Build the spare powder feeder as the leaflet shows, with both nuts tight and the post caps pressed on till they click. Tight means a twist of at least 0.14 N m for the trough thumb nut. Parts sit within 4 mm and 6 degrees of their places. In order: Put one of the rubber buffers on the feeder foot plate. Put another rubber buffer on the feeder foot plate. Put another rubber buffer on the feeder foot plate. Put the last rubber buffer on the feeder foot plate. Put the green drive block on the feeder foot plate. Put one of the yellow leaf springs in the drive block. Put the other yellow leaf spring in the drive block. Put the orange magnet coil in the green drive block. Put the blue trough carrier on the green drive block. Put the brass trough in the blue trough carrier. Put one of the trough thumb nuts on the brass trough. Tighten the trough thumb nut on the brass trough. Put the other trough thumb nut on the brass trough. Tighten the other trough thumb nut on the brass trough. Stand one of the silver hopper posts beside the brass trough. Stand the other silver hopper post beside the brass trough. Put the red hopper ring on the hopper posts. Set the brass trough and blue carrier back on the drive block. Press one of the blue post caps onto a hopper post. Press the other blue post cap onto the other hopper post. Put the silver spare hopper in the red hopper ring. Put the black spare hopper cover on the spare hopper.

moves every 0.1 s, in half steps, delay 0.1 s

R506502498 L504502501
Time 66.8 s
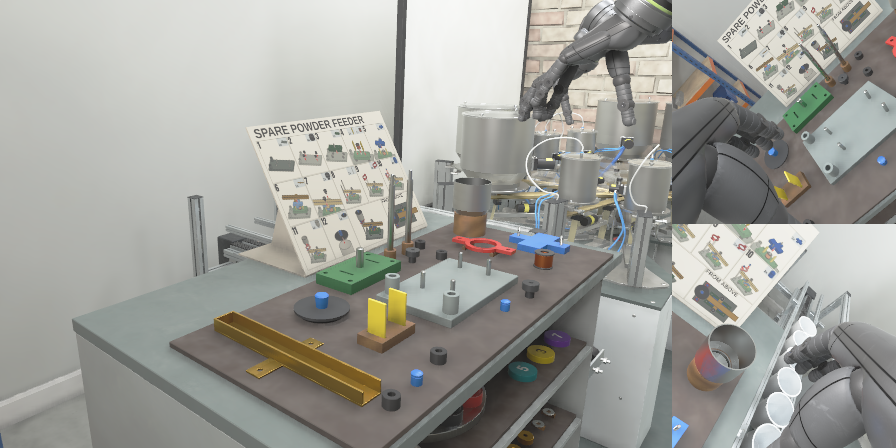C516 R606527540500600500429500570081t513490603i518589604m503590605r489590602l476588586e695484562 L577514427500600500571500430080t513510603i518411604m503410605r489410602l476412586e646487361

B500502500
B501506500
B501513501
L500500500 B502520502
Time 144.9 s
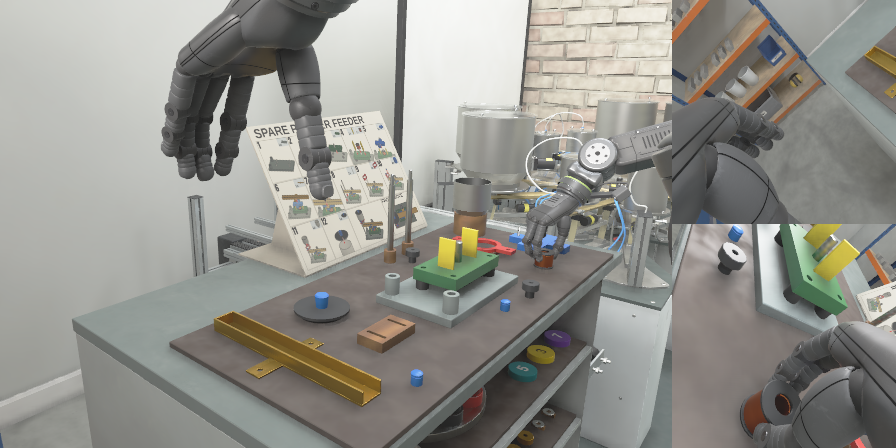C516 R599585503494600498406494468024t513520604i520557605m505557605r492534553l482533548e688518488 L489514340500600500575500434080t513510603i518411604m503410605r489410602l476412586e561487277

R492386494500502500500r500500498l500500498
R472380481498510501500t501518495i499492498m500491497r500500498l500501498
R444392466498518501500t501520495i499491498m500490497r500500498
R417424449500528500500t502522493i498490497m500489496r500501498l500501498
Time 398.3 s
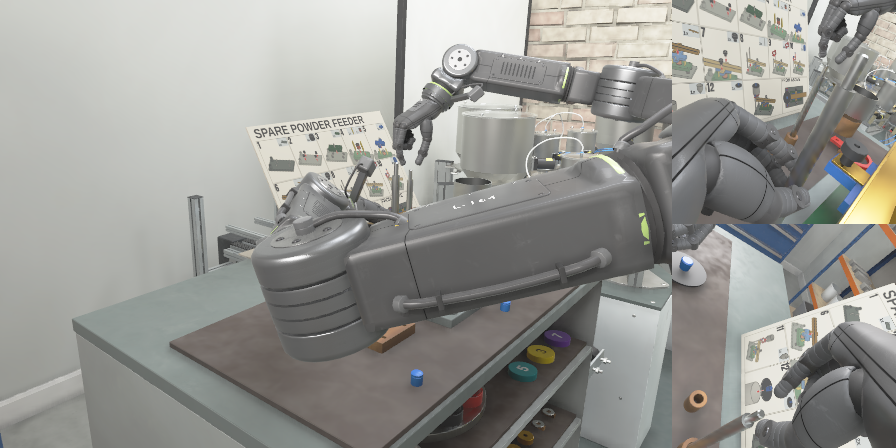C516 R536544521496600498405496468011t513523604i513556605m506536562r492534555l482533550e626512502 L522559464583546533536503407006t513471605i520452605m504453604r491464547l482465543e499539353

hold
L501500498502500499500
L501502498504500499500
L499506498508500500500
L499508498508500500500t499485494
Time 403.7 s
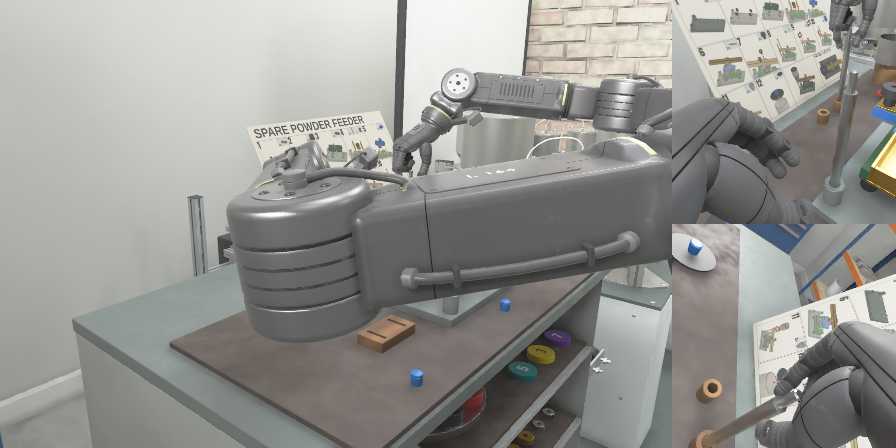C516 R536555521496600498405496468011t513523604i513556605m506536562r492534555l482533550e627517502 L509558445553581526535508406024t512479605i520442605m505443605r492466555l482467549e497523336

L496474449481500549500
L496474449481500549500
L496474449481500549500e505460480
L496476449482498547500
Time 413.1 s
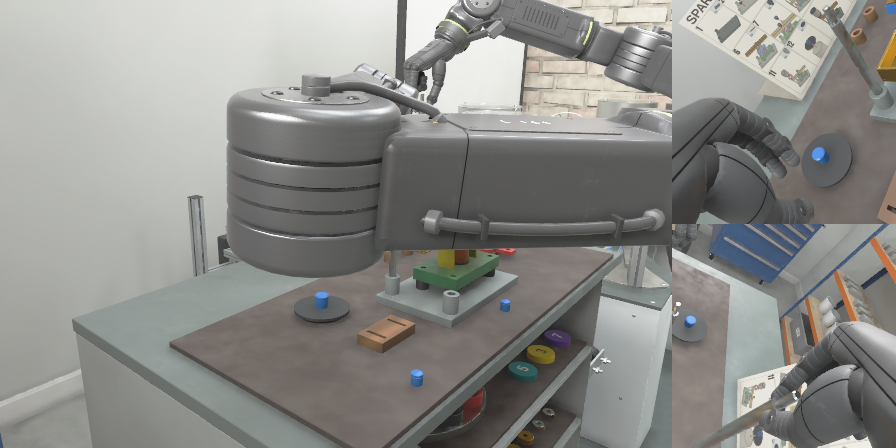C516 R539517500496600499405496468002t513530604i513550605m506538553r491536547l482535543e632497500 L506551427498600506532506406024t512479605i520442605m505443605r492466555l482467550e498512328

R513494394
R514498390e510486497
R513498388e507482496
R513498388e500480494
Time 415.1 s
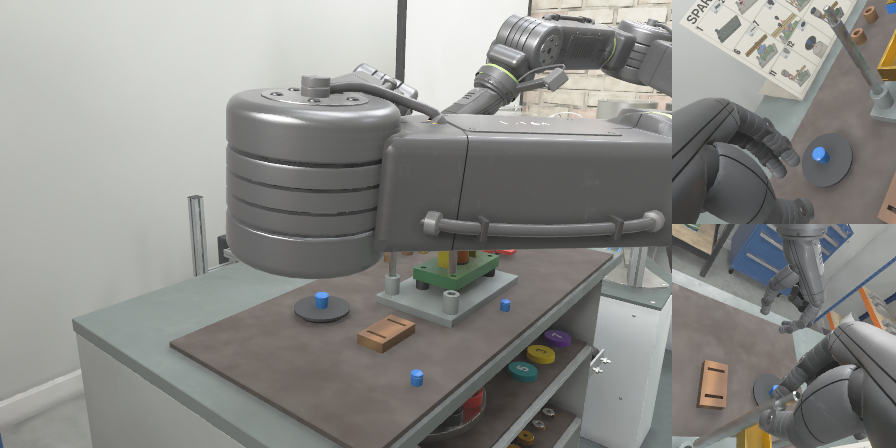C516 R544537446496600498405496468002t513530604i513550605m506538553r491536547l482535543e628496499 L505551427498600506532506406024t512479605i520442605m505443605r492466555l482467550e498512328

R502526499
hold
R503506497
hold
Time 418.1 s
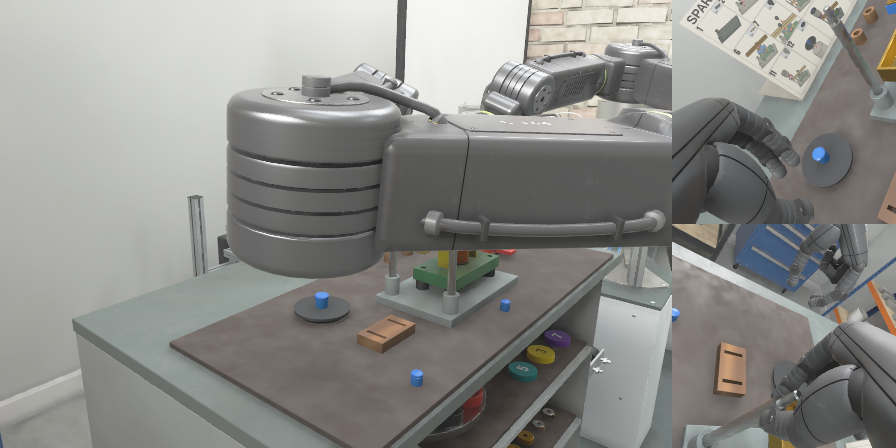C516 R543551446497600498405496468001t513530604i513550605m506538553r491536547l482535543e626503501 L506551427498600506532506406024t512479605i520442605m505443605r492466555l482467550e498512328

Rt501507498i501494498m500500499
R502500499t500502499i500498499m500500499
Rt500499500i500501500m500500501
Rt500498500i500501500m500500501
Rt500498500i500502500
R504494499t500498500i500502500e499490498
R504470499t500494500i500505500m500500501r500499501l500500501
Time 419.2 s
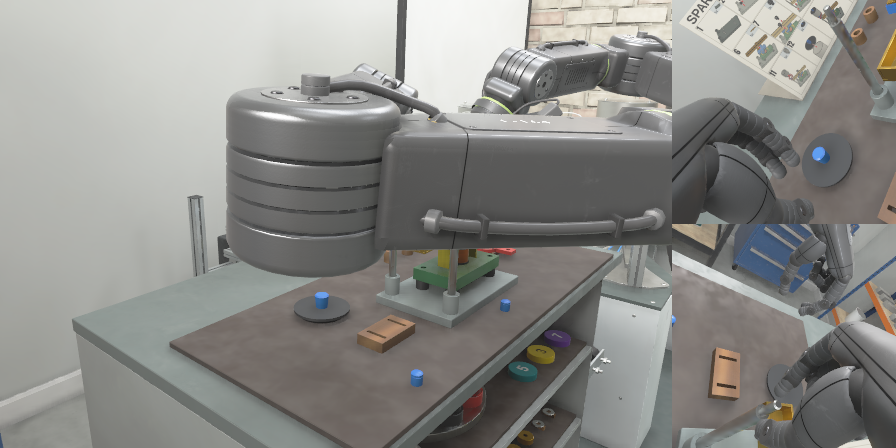C516 R543543447497600498405496468012t513522604i513557605m506537557r492534550l482533546e627498500 L505551427498600506532506406024t512479605i520442605m505443605r492466555l482467550e498512328

Rm500500502l500500501
Rm500500502r500500502l501500501
Rr500500502l501500501
Rl501500501
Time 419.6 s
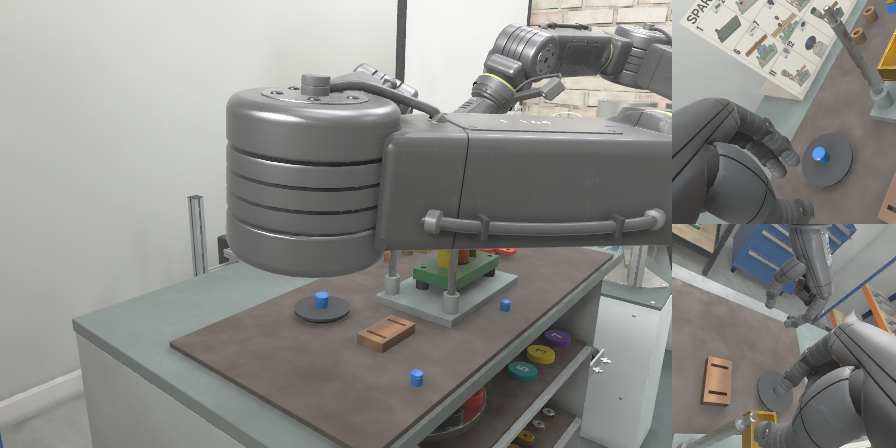C516 R543538447497600498405496468013t513521604i513557605m506536561r492534554l482533548e627497500 L505551427498600506532506406024t512479605i520442605m505443605r492466555l482467550e498512328

Rl500500501
Rt500499500i500502500m499500501l500500501
Rt500492501i500510502m499501510
Rt500481502i503521502m498511529
Rt500473500i503523500m498535540l500500501
Rt500476498i505520497m500546532
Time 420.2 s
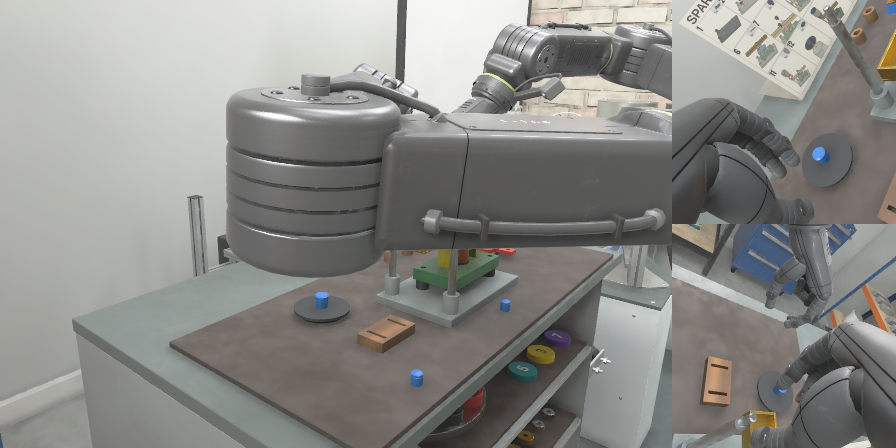C516 R543538447497600498405496468036t513508606i514573608m504540583r492534555l482533549e627497500 L505551427498600506532506406024t512479605i520442605m505443605r492466555l482467550e498512328

Ri505512497m502541514
Rm502524501
Rm501510499
hold
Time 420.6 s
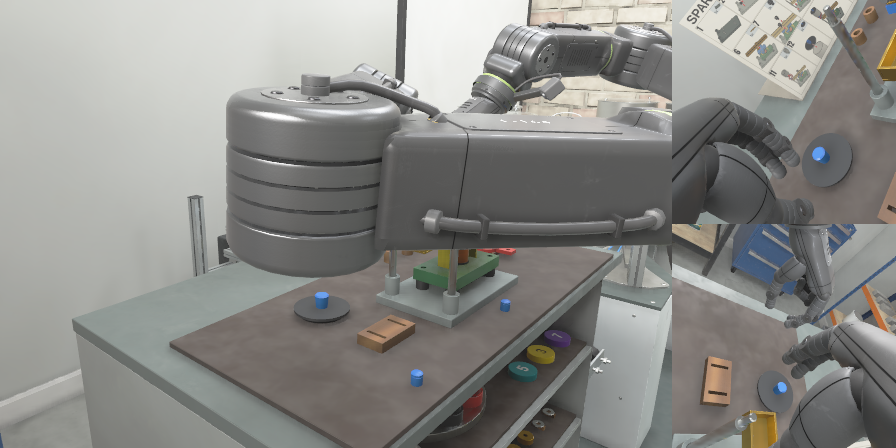C516 R543538447497600498405496468081t513490603i520588604m505586606r492534555l482533550e627497500 L505551427498600506532506406024t512479605i520442605m505443605r492466555l482467550e498512328

hold
hold
R513506523500498500500t500501501i500499501m500498500
R523512550i500499500m500499500
R537520583502496499500
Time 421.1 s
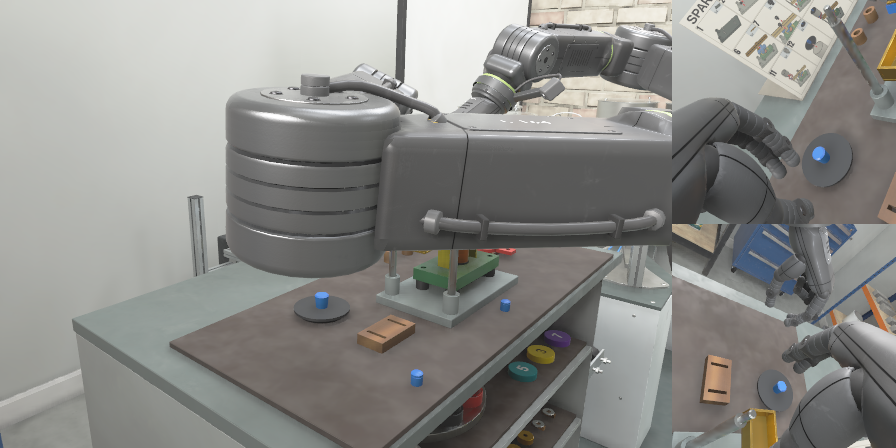C516 R544539449497600498406496467081t513490603i520587605m505588605r492534555l482533550e630498500 L505551427498600506532506406024t512479605i520442605m505443605r492466555l482467550e498512328

R546526607502494499500e586534515
R552530620501492498500i500503499
R553532626501492498500
R553534626501492498500
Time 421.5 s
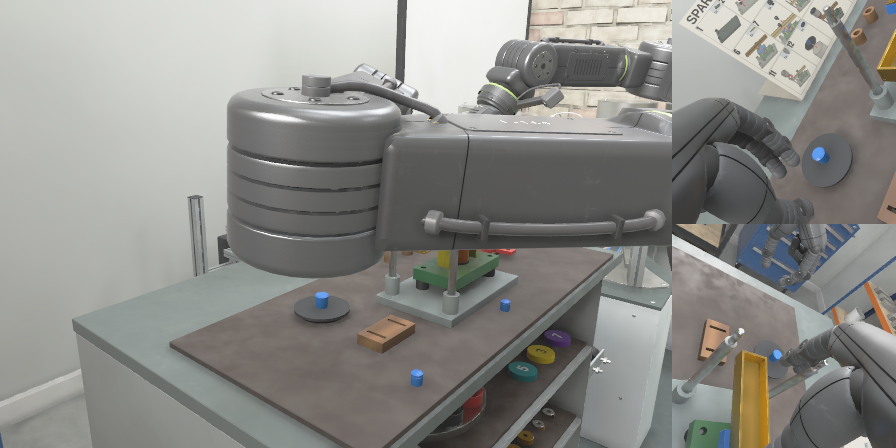C516 R552544468497600498407497463081t513491604i520586605m505588605r492534555l482533550e644504503 L506551427498600506532506406024t512479605i520442605m505443605r492466555l482467550e498512328

R553534626501492498500t500499500
R553534626501492498500
R554532628502492499500
R553532626502492499500e542520494
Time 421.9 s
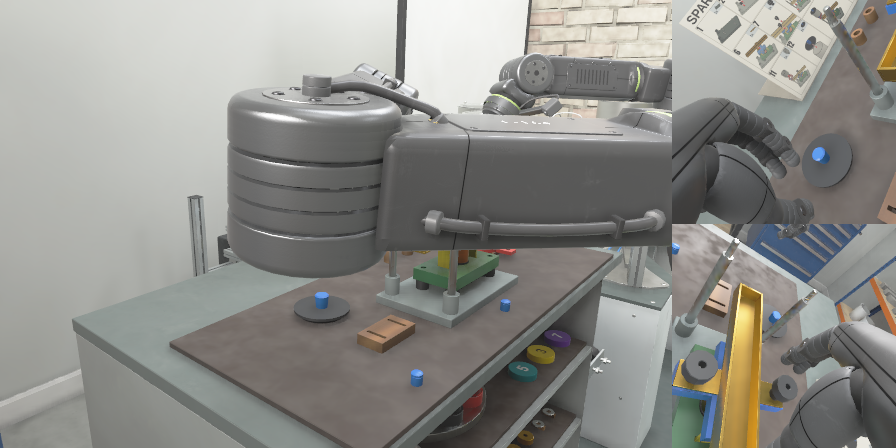C516 R560549489498600499409498459081t513490603i520587605m505588605r492534555l482533550e655511502 L506551427498600506532506406024t512479605i520442605m505443605r492466555l482467550e498512328

R553532626502492499500e532516495
R553532626501492498500e518514497
R553536626501492498500e506512498
R551546618503492497500
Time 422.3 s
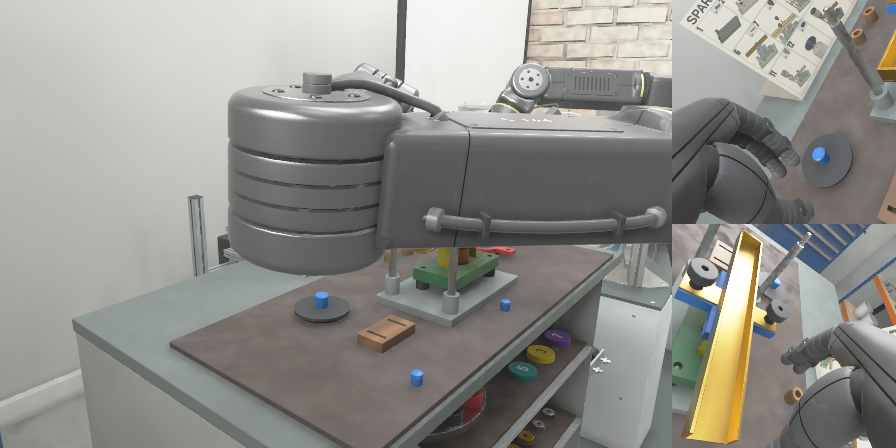C516 R569555510499600498411498455081t513490603i520587605m505588605r492534555l482533550e660513501 L506551427498600506532506406024t512479605i520442605m505443605r492466555l482467550e498512328

R546562607
R534584580504496499500
R521598550
R511594524502498499500
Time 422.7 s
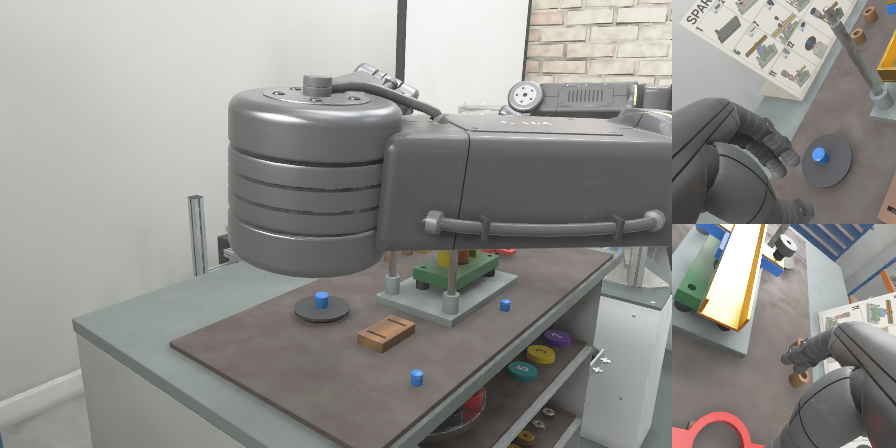C516 R575567525500600499412499452081t513490603i520587605m505588605r492534555l482533550e659517502 L506551427498600506532506406024t512479605i520442605m505443605r492466555l482467550e498512328

R504574507
R502546499
hold
hold
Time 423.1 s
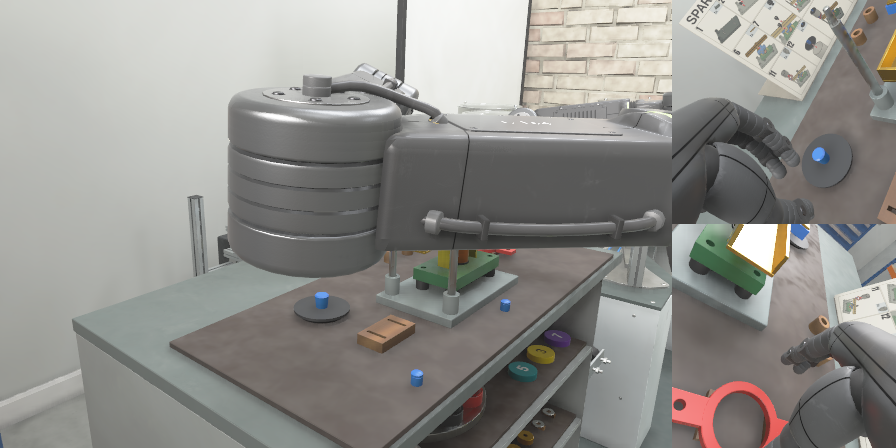C516 R576577526500600499412500452081t513490603i520587605m505588605r492534555l482533550e657521502 L506551427498600506532506406024t512479605i520442605m505443605r492466555l482467550e498512328

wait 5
R499498498
hold
hold
R501512498
R501528498
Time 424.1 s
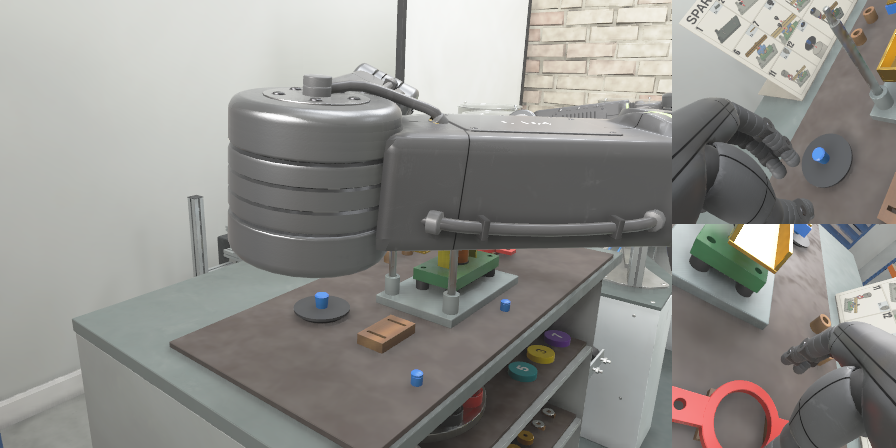C516 R576577526500600500412500452081t513490603i520587605m505588605r492534555l482533550e657521502 L506551427498600506532506406024t512479605i520442605m505443605r492466555l482467550e498512328

R501542498
R501546498
R501544498
R501536498
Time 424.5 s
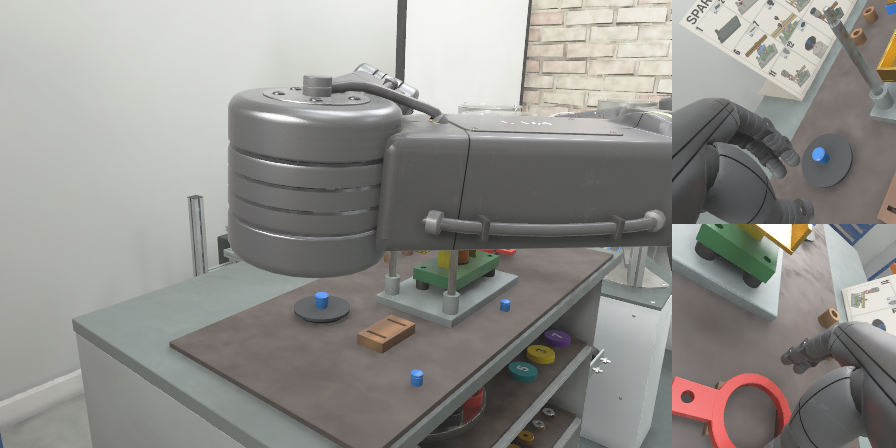C516 R576583526500600499412500452081t513490603i520587605m505588605r492534555l482533550e656523502 L506551427498600506532506406024t512479605i520442605m505443605r492466555l482467550e498512328

R501524498
Re492496502
hold
hold
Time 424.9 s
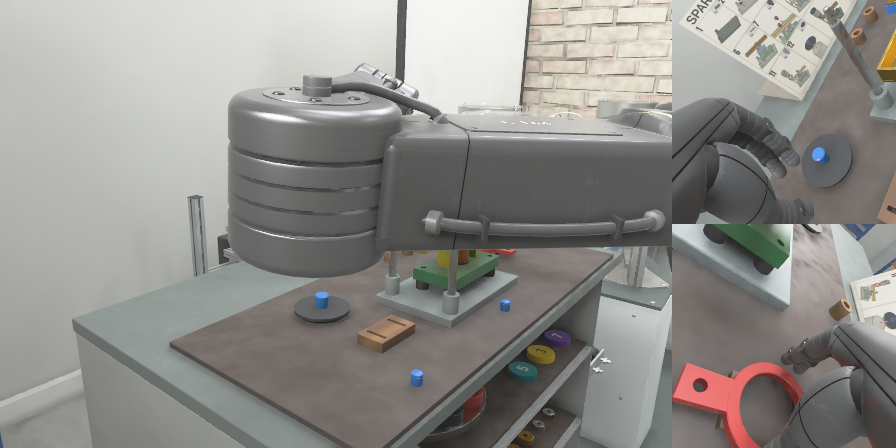C516 R576588526500600500412500452081t513490603i520587605m505588605r492534555l482533550e655524502 L506551427498600506532506406024t512479605i520442605m505443605r492466555l482467550e498512328

hold
hold
hold
R501500498t500506501i500495500m500495500
R503500497t500512501i500490500m500489500
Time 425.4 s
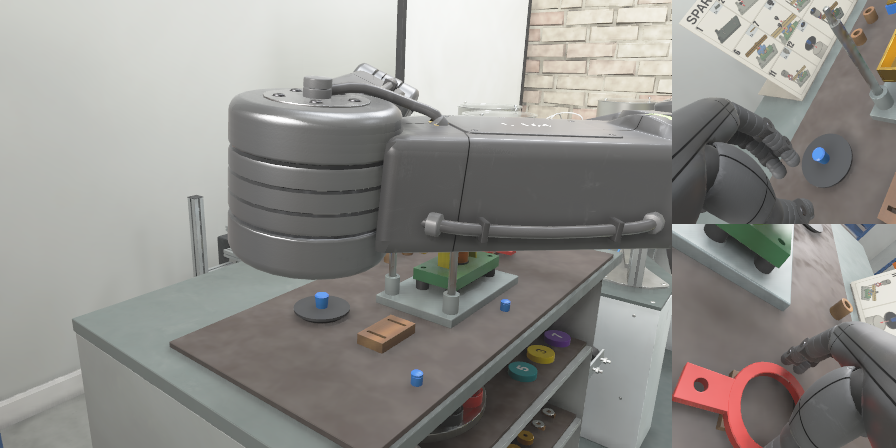C516 R576588526500600500412500452081t513491604i520585606m505587605r492534555l482533550e655524502 L506551427498600506532506406024t512479605i520442605m505443605r492466555l482467550e498512328

Rt500512501i500490500m500488500
Rm500494500
Rt500495499i500504499m501500500
Rt500502501i500499501m500496500r500500499l501500499
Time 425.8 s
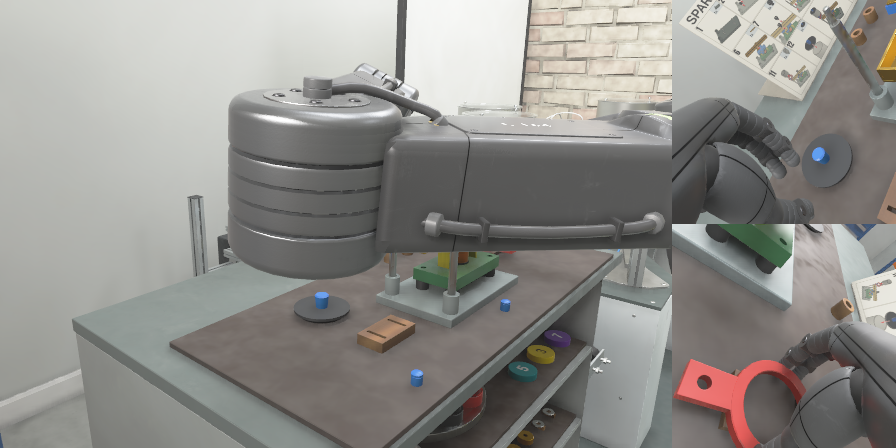C516 R576588526500600500412500452068t513498605i520578605m505579605r492534555l482533550e656524502 L506551427498600506532506406024t512479605i520442605m505443605r492466555l482467550e498512328

Rt500513502i500493501m500492499r500500497l501500498
R501496498t501525501i499486500m499486498
R501476498l501500498
R499450498m500487499r500500498l500500498
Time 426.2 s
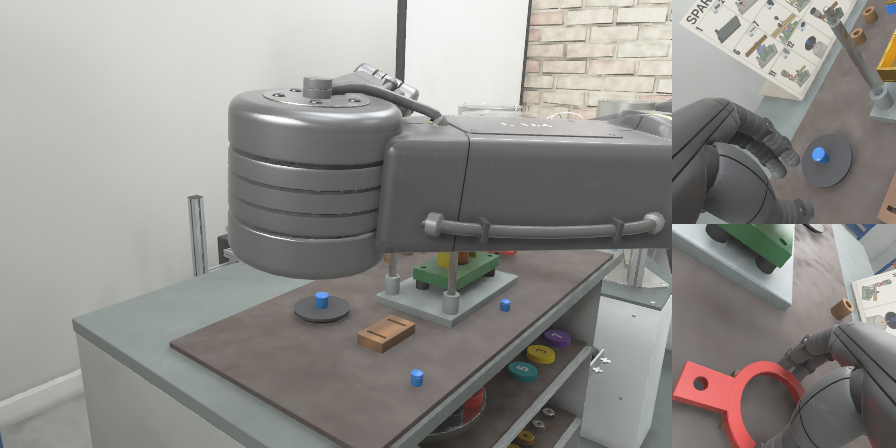C516 R576588525500600500412500452065t513499605i520577606m505576605r492534553l482533548e656524502 L506551427498600506532506406024t512479605i520442605m505443605r492466555l482467550e498512328

R500416500t500521501r500500498
R501390498r500500498l500500498
R501372496r500500498
R498364492
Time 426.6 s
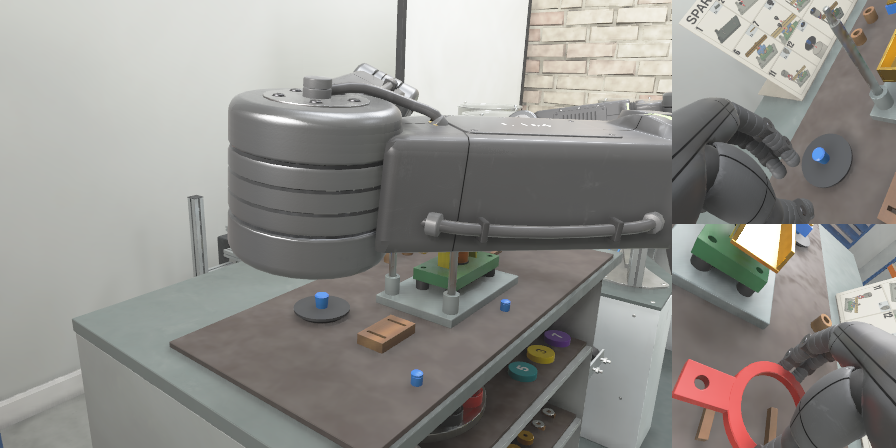C516 R576572526500600500412500452065t513498605i520576605m505576605r492534551l482533545e658519502 L506551427498600506532506406024t512479605i520442605m505443605r492466555l482467550e498512328

R486372473i500491501r500500498l500501498
R471386450e494458500
R454416420
R442442400t499522501i499490500r500501499l500501499
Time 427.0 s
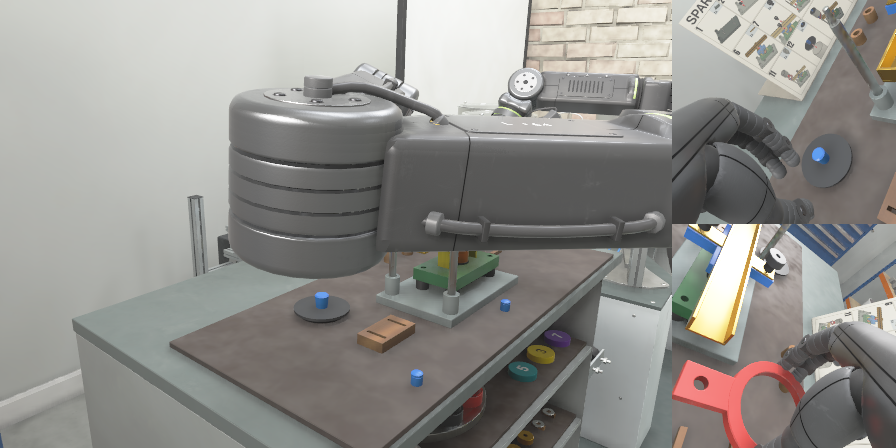C516 R572553519500600500412500452065t513498605i520576606m505576605r492534549l482534544e658513502 L506551427498600506532506406024t512479605i520442605m505443605r492466555l482467550e498512328

R435462385
R432470382
R432474380
R432476380t501522501r500501499e443476504
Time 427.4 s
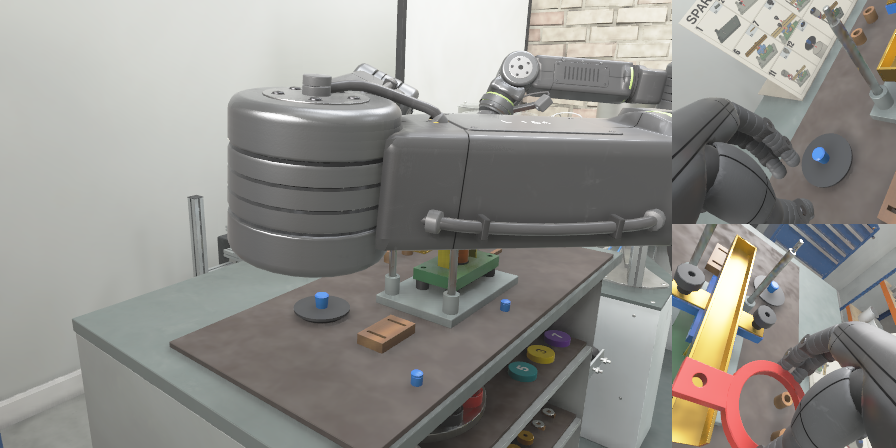C516 R562548504500600500412500452065t511499605i520576606m505576605r492534548l482535543e655511502 L506551427498600506532506406024t512479605i520442605m505443605r492466555l482467550e498512328

R432476380
R432474380
R432474380
R432476380t502521501r499501499
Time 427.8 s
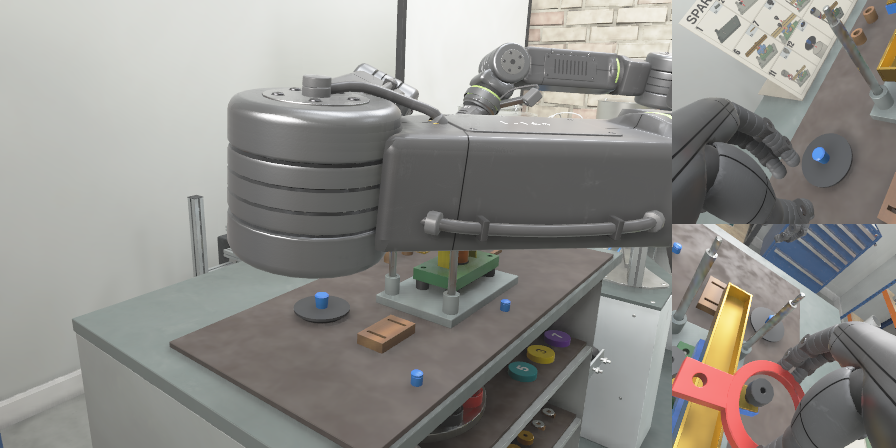C516 R551544484500600500412500452065t511499605i520576606m505576605r492535547l482535543e645507503 L506551427498600506532506406024t512479605i520442605m505443605r492466555l482467550e498512328

R432476382e411468488
R434476382e407462481
R439480391
R447486405
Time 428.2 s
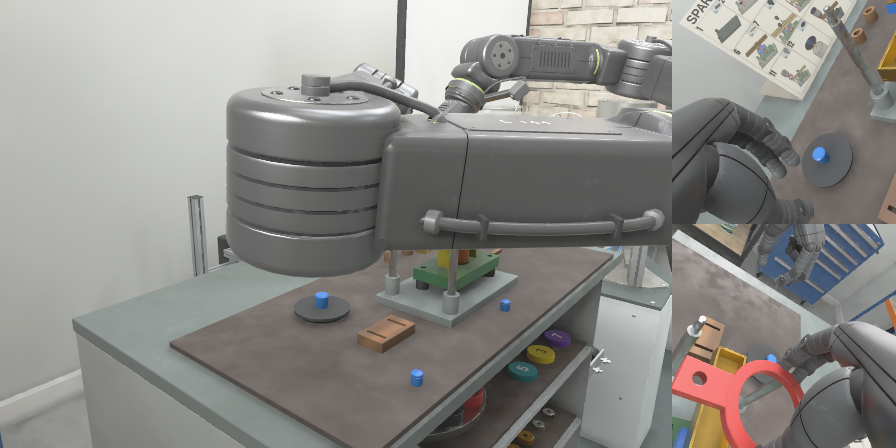C516 R539541465500600500412500452065t512499605i520576606m505575605r491536547l482535543e631502501 L505551427498600506532506406024t512479605i520442605m505443605r492466555l482467550e498512328

R465500435
R481510464
R496512487
hold
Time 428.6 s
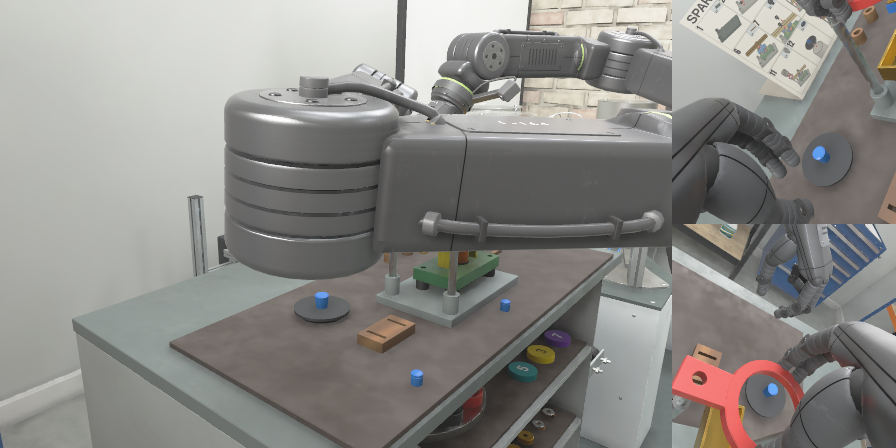C516 R533541455500600500412500452065t512499605i520576606m505575605r491536547l482535543e621499498 L505551427498600506532506406024t512479605i520442605m505443605r492466555l482467550e498512328

hold
R502500499
hold
hold
hold
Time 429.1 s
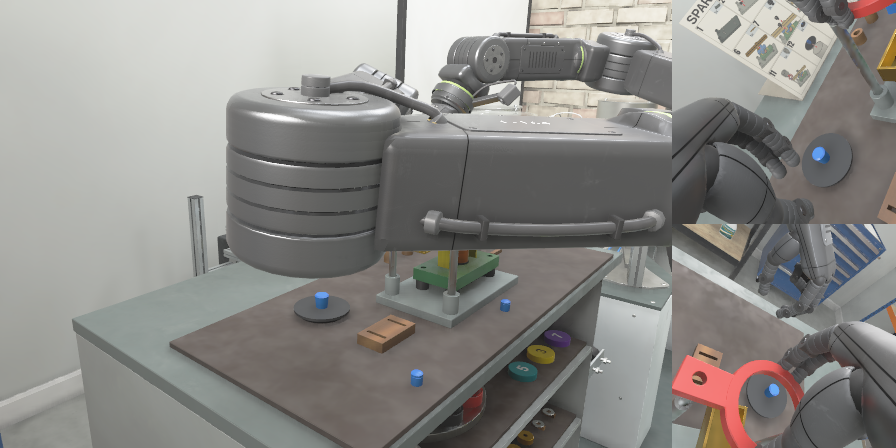C516 R533542455500600500412500452065t512499605i520576606m505575605r491536547l482535543e621499498 L505551427498600506532506406024t512479605i520442605m505443605r492466555l482467550e498512328

hold
R504500501
hold
R504500501
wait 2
R502498501501494502500i498490500m501489499
R501498502501488504500
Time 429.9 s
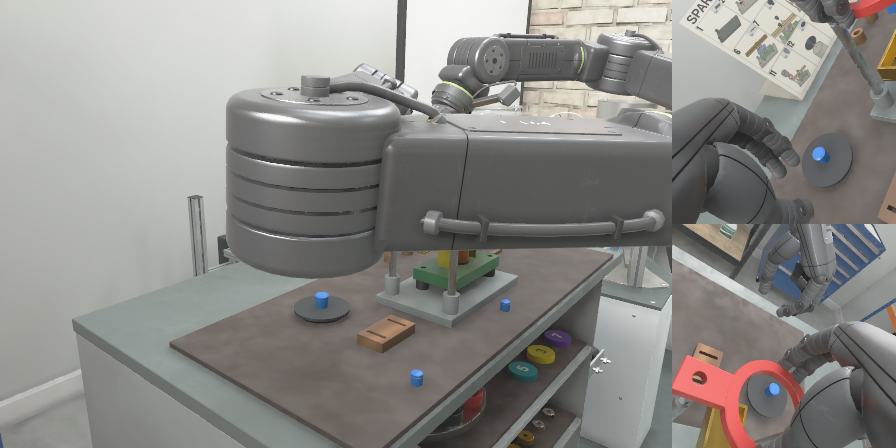C516 R533542455500600500412500452065t512499605i520576606m505575605r491536547l482535543e621499499 L505551427498600506532506406024t512479605i520442605m505443605r492466555l482467550e498512328

R501500502
R501504502
R502508501
R504510499
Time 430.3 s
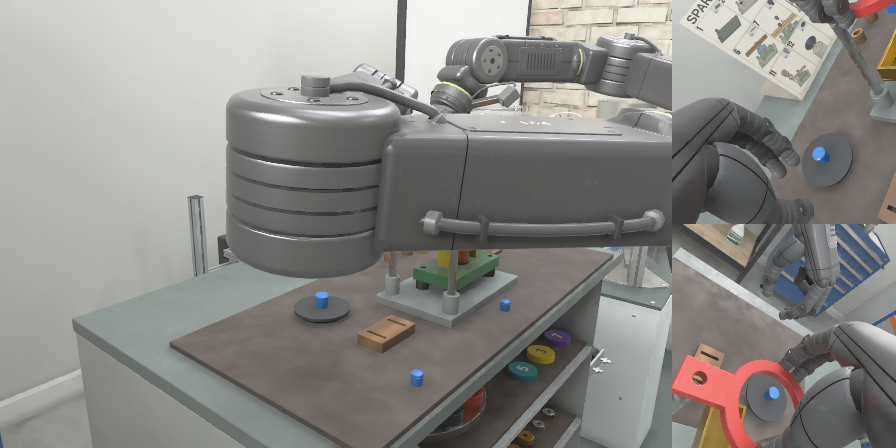C516 R533542456498600500415499448065t512499605i520576606m505575605r491536547l482535543e621501499 L505551427498600506532506406024t512479605i520442605m505443605r492466555l482467550e498512328

R504512499
R504514499
R502518499
R502522499
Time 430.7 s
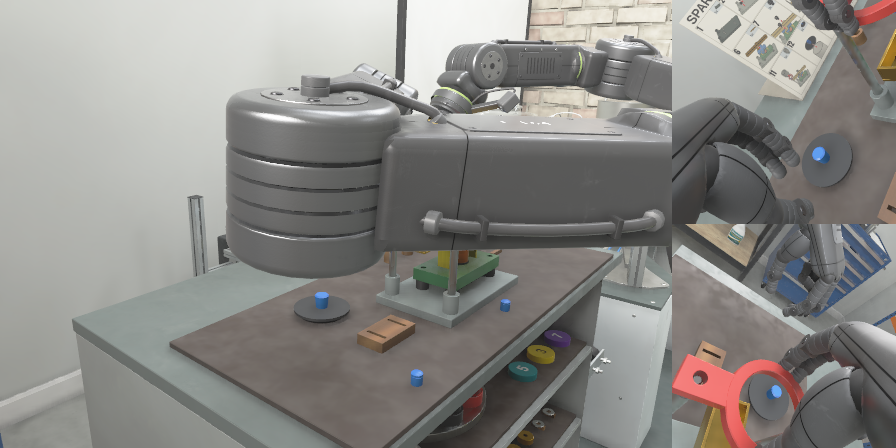C516 R533544456498600500415499447065t512499605i520576606m505575605r491536547l482535543e621502499 L505551427498600506532506406024t512479605i520442605m505443605r492466555l482467550e498512328

R502520499
R502516499
hold
hold
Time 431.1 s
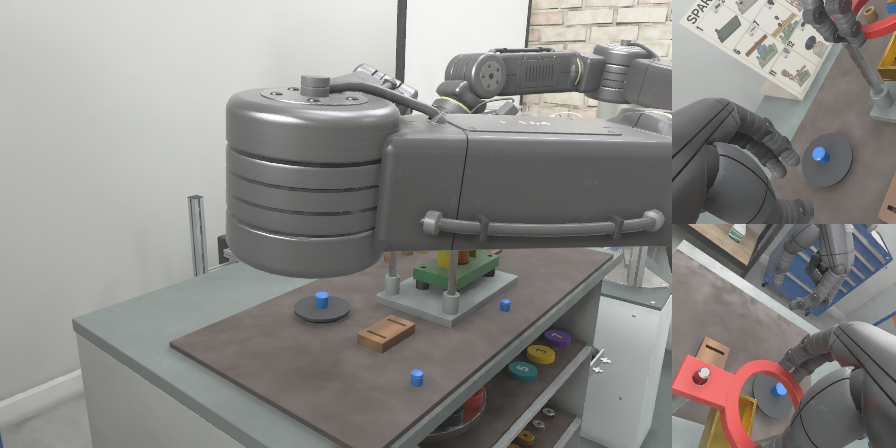C516 R533548456498600500415499448065t512499605i520576606m505575605r491536547l482535543e621504499 L505551427498600506532506406024t512479605i520442605m505443605r492466555l482467550e498512328

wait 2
Rt501510501i499495500m500494499 Lm500499500
R504496499t499500500i500499500m500499500
Rt500499500i500501500m500501500
Rt500499500i500502500m500502500
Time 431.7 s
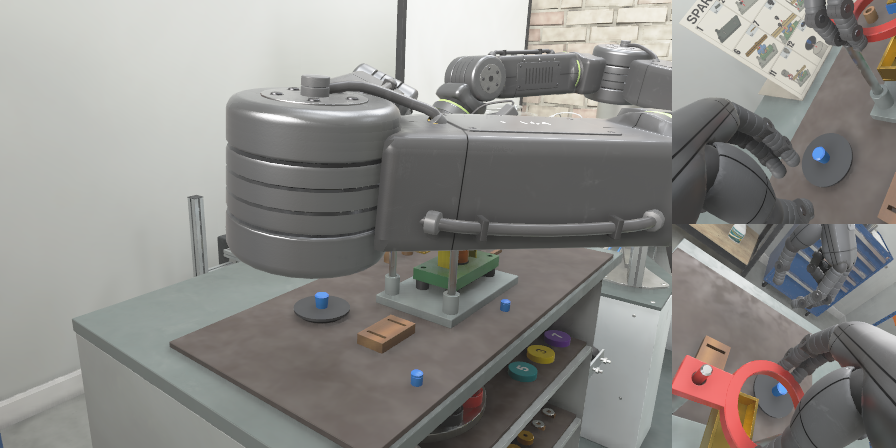C516 R533548456498600500415499448066t513497605i520577605m505576605r491536547l482535543e621504499 L505551427498600506532506406024t512479605i520442605m505442605r492466555l482467550e498512328

Rt500499500i500503500m500503500
R502494499t500498500i500503500m500503500 L506498500
R502478499i500503500m500503500 L526492509
R501462504t500498500i500505500m500507500r500499503l500499503e501476496 L550484521
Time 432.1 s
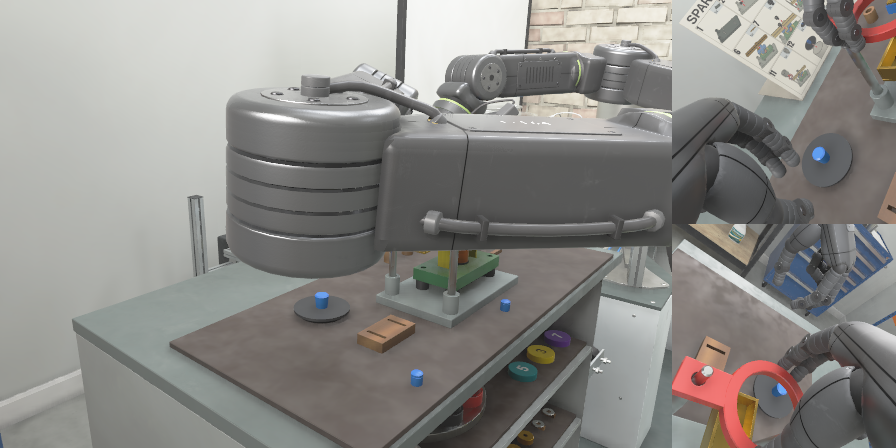C516 R533548456498600500415499448072t512495605i520580606m505579605r491536547l482535543e621504499 L505551427498600506532506406024t512479605i520442605m505442605r492466555l482467550e498512328

R500452527502504499500e505476496 L579474535
R495452556502508499500r500498506l501498505 L601468546
R492460581500512500500i500501500r500499503l500500503 L615464552e493464604
R489472593500514500500l500500502 L623462556e500448615
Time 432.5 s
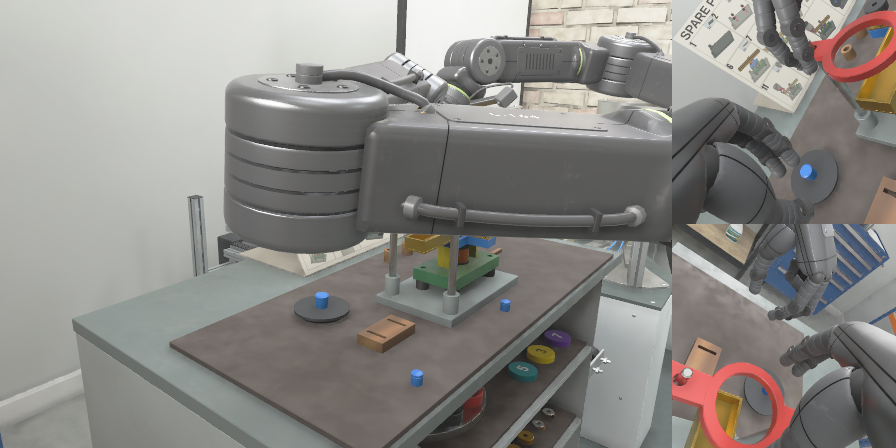C516 R532540461499600501414499450079t512493604i520585605m505585605r491534551l482533547e622500499 L518547433498600506532506406024t512479605i520442605m505442605r492466555l482467550e496509341

R492482581500514500500r500500502l500500501 L624462555e513420617
R493488562501512502500l501499502 L624462555e530396616
R498492536 L624462553e546388616
Rr500500502 L621462552e562388611
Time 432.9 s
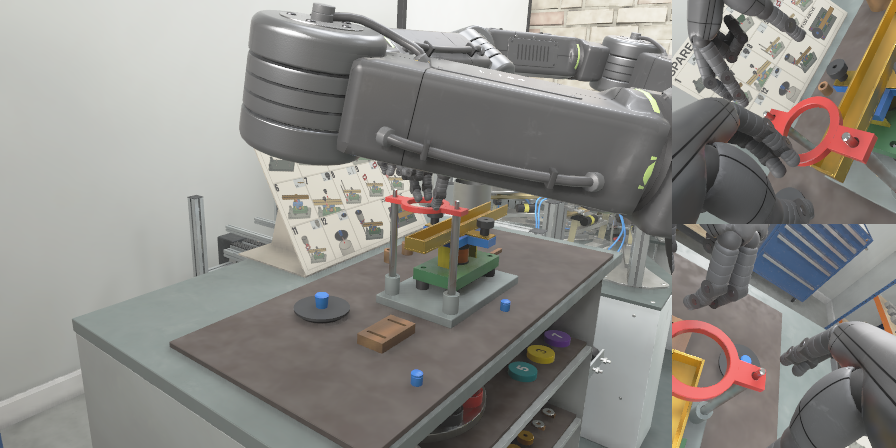C516 R531538473499600500410499455080t512493604i520586605m505586605r491534553l482533549e624501500 L535542441498600506532506406024t512479605i520442605m505442605r492466555l482467550e498499355

L621462552e575392607
L619470551e583406601
L610500547e577442600
L595540541
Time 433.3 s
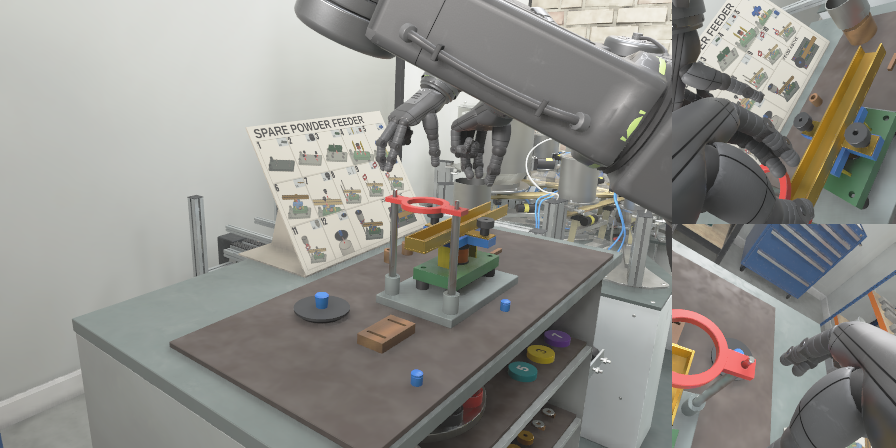C516 R531537475498600500410498457080t512493604i520586605m505586605r491534555l482533550e624501500 L557536451498600505532506406024t512479605i520442605m505442605r492466555l482467550e513478377

L564582527
L533612513
L511628501e499570554
L503634495e495578547
